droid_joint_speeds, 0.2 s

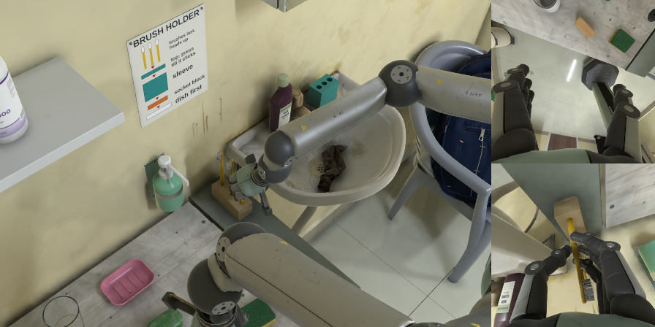R joints 89 -3 -117 58 -65 -19 96, 711 -34 117, 48 -21 -85, 51 86 8, 7, tips 0 -10 145, 23 5 145, 0 15 148, -23 4 145. L joints -18 133 9 109 -62 33 -142, 460 447 338, 0 0 -100, 0 -100 0, 126, tips 0 76 145, 23 -74 147, 0 -74 147, -23 -74 147. Torso joints 860. Base. Camera 233 755 1259, 34 -57 -75, -85 -53 1

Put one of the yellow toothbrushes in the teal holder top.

[0.14, 0.03, 0.02, 0.13, -0.09, 0.06, 0.08, 1.00, 0.000, 0.000, 0.000, 0.000, 0.000, 0.000, 0.000, 0.000, 0.000, 0.000, 0.000, 0.000, 0.01, 0.00, 0.00, 0.00, -0.01, 0.01, 0.00, 0.00, 0.000, 0.000, 0.000, 0.000, 0.000, 0.000, 0.000, 0.000, 0.000, 0.000, 0.000, 0.000, -0.003, 0.000, 0.000, 0.00]
